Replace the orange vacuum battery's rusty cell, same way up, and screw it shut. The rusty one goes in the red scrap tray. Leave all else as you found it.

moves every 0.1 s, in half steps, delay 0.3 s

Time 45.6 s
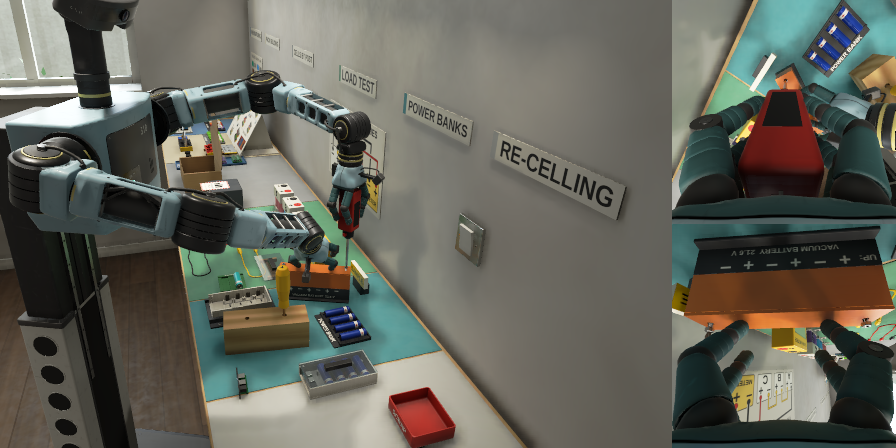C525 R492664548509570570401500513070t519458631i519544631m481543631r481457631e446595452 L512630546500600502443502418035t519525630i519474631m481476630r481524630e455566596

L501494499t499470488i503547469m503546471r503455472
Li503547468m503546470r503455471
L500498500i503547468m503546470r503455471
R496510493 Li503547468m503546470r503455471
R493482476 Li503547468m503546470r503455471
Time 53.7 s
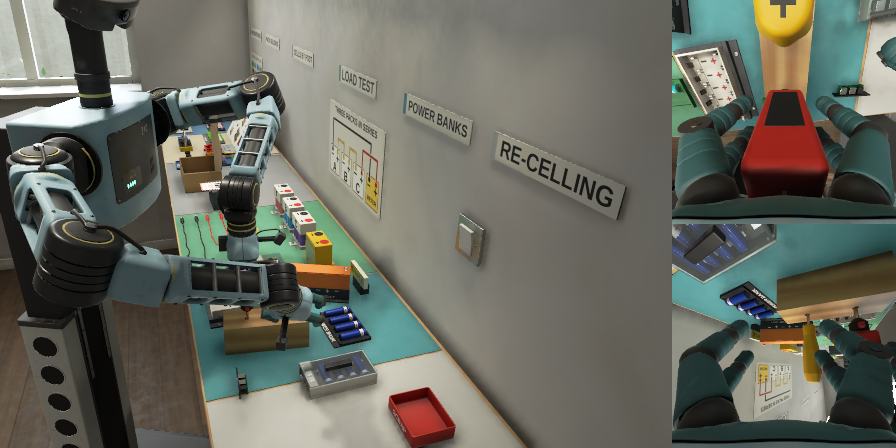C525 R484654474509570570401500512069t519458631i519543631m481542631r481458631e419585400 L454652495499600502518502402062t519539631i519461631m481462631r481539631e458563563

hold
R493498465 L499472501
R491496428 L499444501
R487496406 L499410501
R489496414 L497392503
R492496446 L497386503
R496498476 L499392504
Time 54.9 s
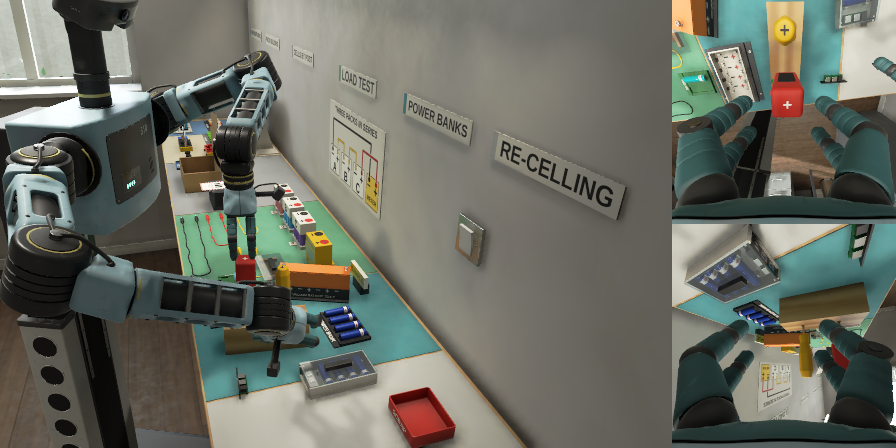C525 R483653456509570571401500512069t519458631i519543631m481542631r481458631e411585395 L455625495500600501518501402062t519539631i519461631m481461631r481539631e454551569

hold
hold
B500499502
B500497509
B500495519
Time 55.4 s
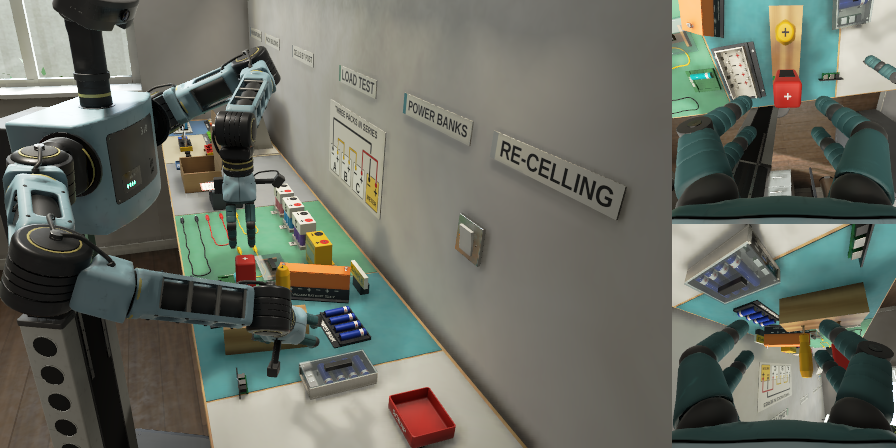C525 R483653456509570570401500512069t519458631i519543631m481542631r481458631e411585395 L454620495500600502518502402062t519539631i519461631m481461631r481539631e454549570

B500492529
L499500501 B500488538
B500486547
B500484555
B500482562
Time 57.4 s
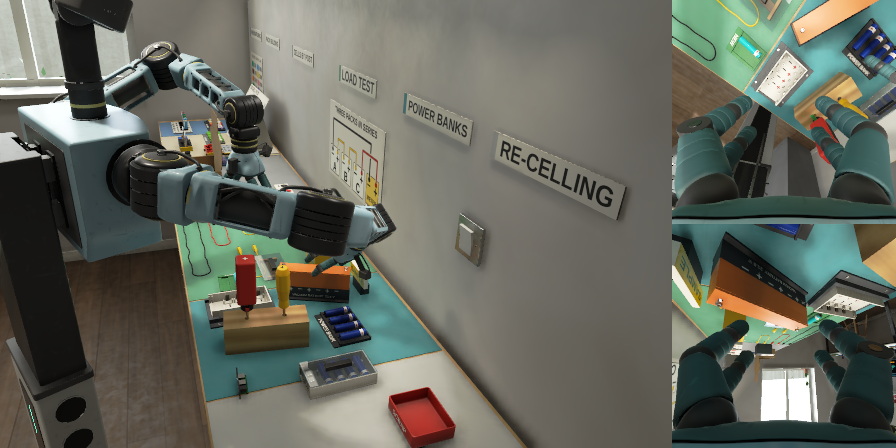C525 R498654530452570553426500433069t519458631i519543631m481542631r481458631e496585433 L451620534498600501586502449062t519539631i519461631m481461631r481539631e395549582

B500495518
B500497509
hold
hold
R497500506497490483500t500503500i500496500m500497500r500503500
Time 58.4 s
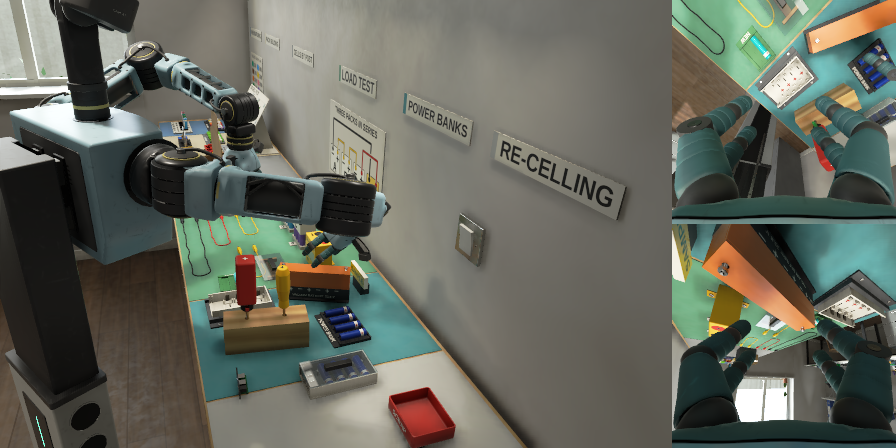C525 R496654540453578541440505420063t519460631i519540631m481540631r481460631e506584447 L448620538498600501591502459062t519539631i519461631m481461631r481539631e386549580

R497504531470448440500t500499500i500503500m500503500r500497500
R495506530470452446500
R495516521475462460500e475480592
R496524513482476473500t500498500
R496520504490488487500
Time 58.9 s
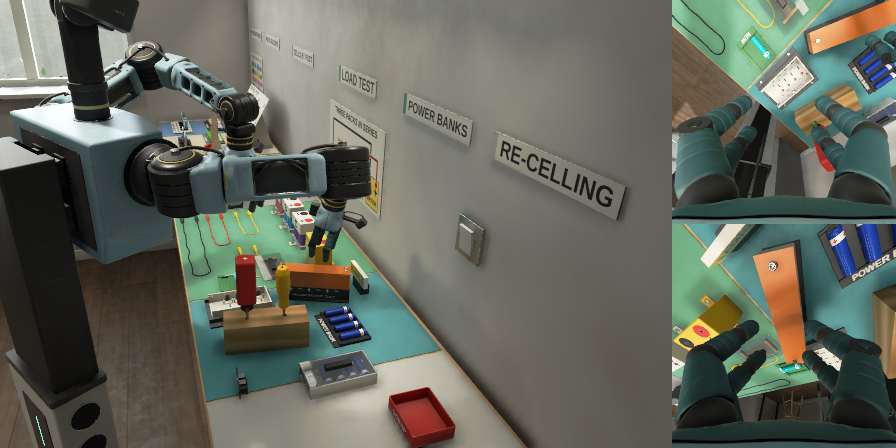C525 R496656547485598512478508403048t519466631i519530630m481531631r481469631e505576466 L448620538498600501591502459062t519539631i519461631m481461631r481539631e386549580

hold
hold
hold
hold
R493518493
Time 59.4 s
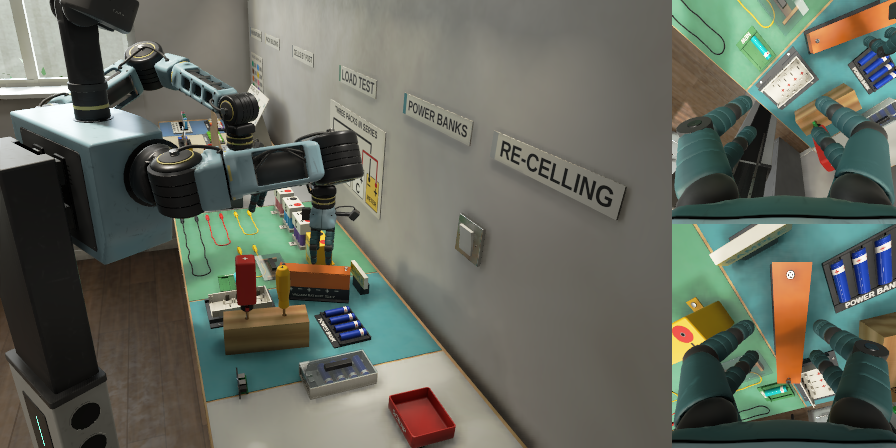C525 R496659549500600500493500400057t519463631i519537631m481537631r481463631e501573479 L448620538498600501591502459062t519539631i519461631m481461631r481539631e386550580

R489538486
R489556486
R493562490
R497556497
R496544499
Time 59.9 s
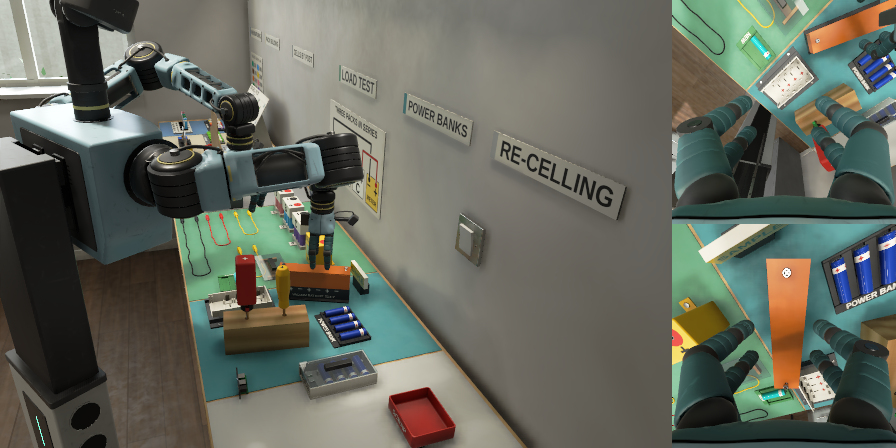C525 R495664547500600500493500400057t519463631i519537631m481537631r481463631e502574479 L448620538498600501591502459062t519539631i519461631m481461631r481539631e386550580

R497524500
hold
hold
hold
Rt500505500i500495500m500495500r500505500
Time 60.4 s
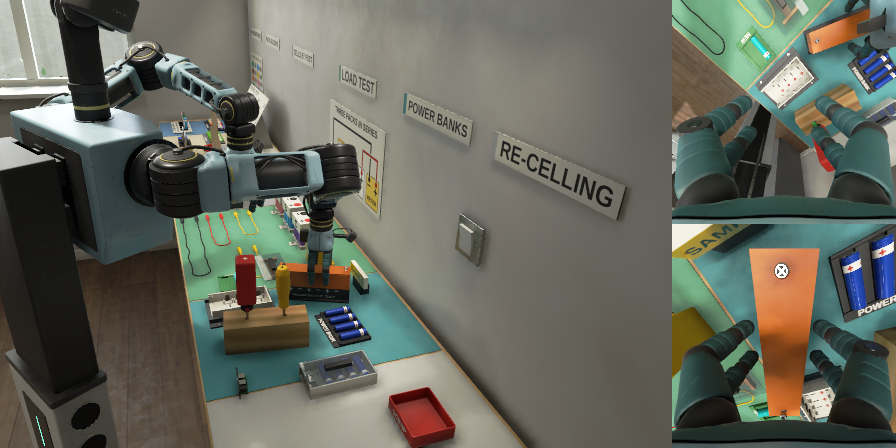C525 R495674547500600500493500400057t519463631i519537631m481537631r481463631e501580481 L448620538498600501591502459062t519539631i519461631m481461631r481539631e386550580

hold
Rt500505500i500495500m500495500r500505500
Rt500505500i500495500m500495500r500505500
Rt500505500i500495500m500495500r500505500
Rt500505500i500495500m500495500r500505500
Rt500505500i500495500m500495500r500505500
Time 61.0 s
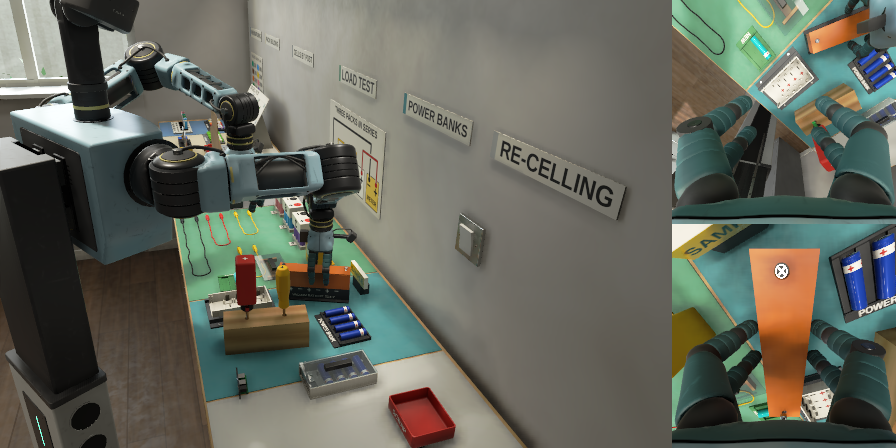C525 R495674547500600500493500400049t519468631i519533631m481533631r481467631e501580481 L448620538498600501591502459062t519539631i519461631m481461631r481539631e386550580

Rt500505500i500495500m500495500r500505500
Rt500501500i500499500m500499500r500501500
Rt500506498i500491498m500491498r500508498
Rt500510497i500483496m500484496r500516496
Rt500514496i500479494m500479494r500521494
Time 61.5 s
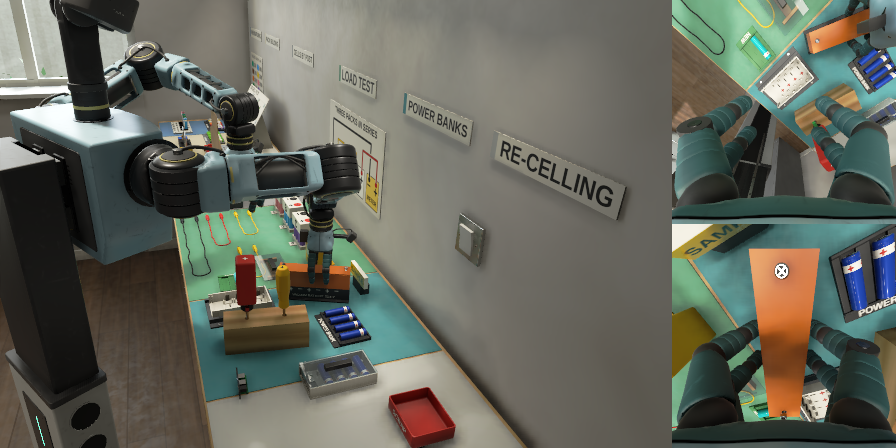C525 R495674547500600500493500400039t519473631i519528631m481528631r481472631e501580481 L448620538498600501591502459062t519539631i519461631m481461631r481539631e386550580

Rr500520494
Rm500480494r500519494
hold
hold
R497488497
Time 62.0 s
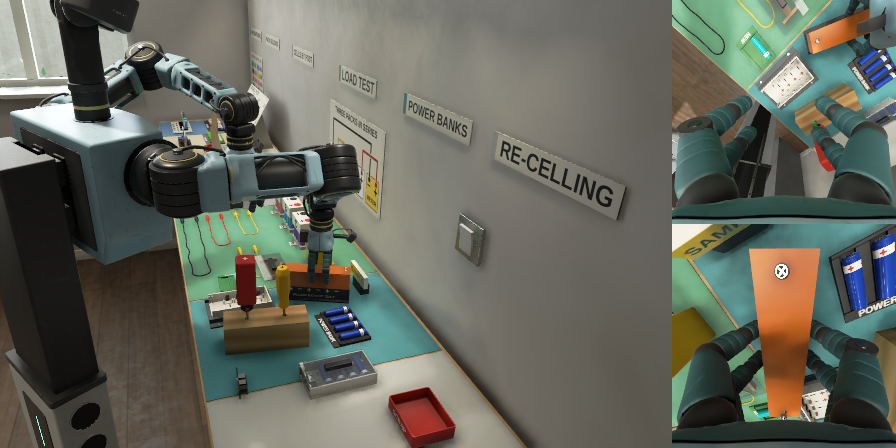C525 R495674547500600500493500400036t519474631i519527631m481527631r481474631e501580481 L448620538498600501591502459062t519539631i519461631m481461631r481539631e386550580

R497474497
R499454499
R497438500
R497426500
R499424499499502499500
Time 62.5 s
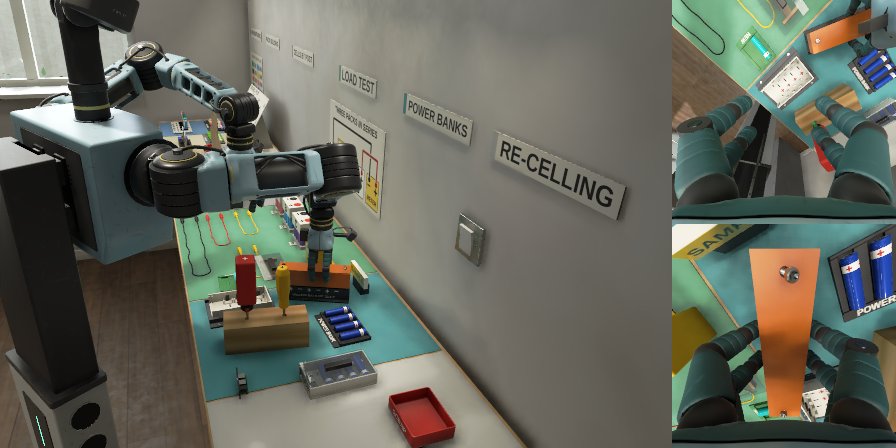C525 R495672547500600500493500400036t519474631i519527631m481527631r481474631e501579480 L448620538498600501591502459062t519539631i519461631m481461631r481539631e386550580

R509426492499510499500
R523434481500522500500
R549456461500546500500e511478456
R574480442500568500500e514490442
R592498428499582501500e512494438
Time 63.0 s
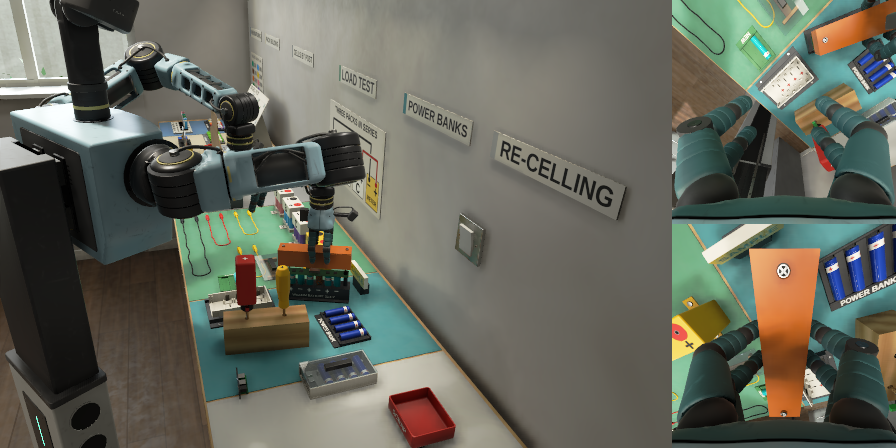C525 R495657547500600500491500400036t519474631i519527631m481527631r481474631e502572476 L448620538498600501591502459062t519539631i519461631m481461631r481539631e386550580

R599504424499588501500e511504439
R599502424499588499500
R597502425499588499500
R597508425499588499500
R597516425499588499500
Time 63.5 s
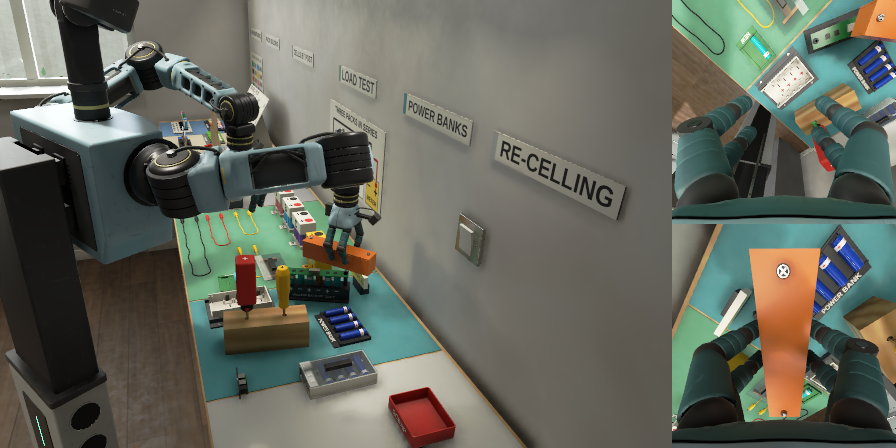C525 R512653534500600500444500417036t519474631i519527631m481527631r481474631e505570463 L448620538498600501591502459062t519539631i519461631m481461631r481539631e386549580

R590538432499580499500
R576558440499570499500
R550570460499548499500
R526564478500526497500
R507542493
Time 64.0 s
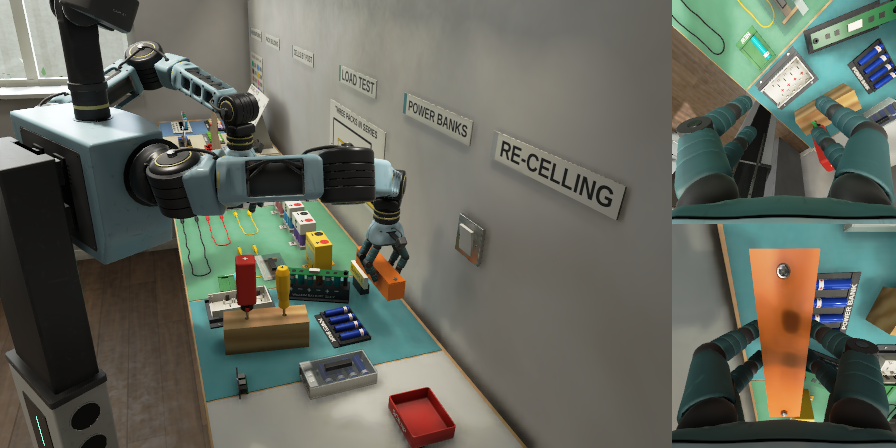C525 R534656518500600500405500470036t519474631i519527631m481527631r481474631e506573452 L448620538498600501591502459062t519539631i519461631m481461631r481539631e386549580

hold
hold
hold
hold
hold
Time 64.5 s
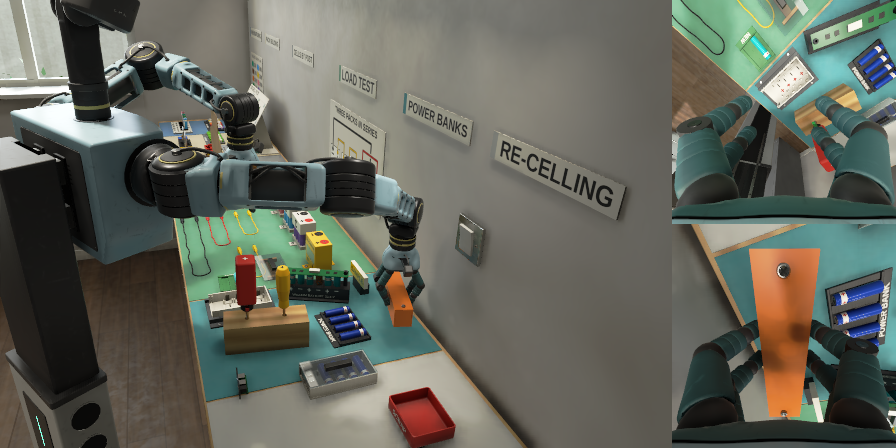C525 R542668512500600500400500492036t519474631i519527631m481527631r481474631e506578453 L448620538498600501591502459062t519539631i519461631m481461631r481539631e386549580

hold
hold
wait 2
R496526501501500501500
R496556501
R496572501
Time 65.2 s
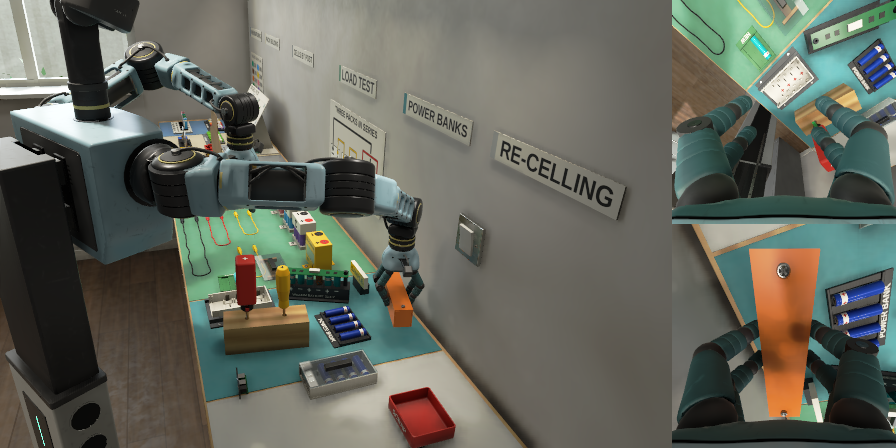C525 R541668512501600500400501492036t519474631i519527631m481527631r481474631e506578453 L448620538498600501591502459062t519539631i519461631m481461631r481539631e386549580

R497568500
R497550500501500499500
R496532499
hold
hold
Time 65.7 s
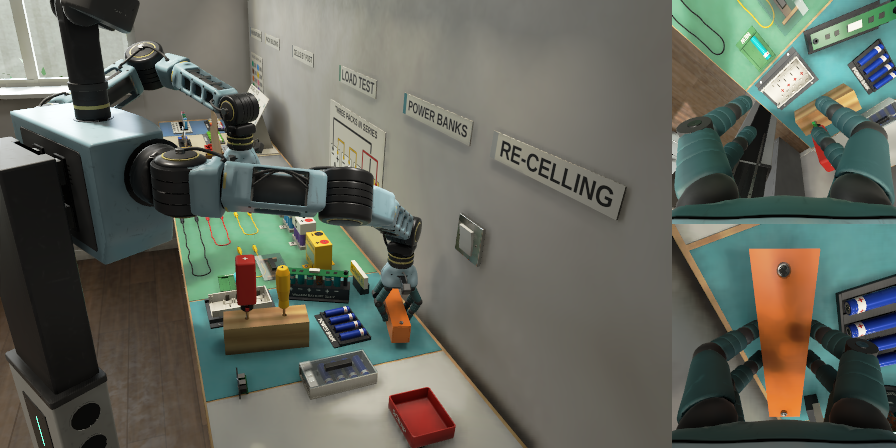C525 R541681513499600500400499492036t519474631i519527631m481527631r481474631e506584457 L448620538498600501591502459062t519539631i519461631m481461631r481539631e386549580

R497498500
hold
hold
Rt500506499i500489498m500490498r500510498
Rt500501500i500501500m500499500r500499500
Rt500498500i500502500m500502500r500498500
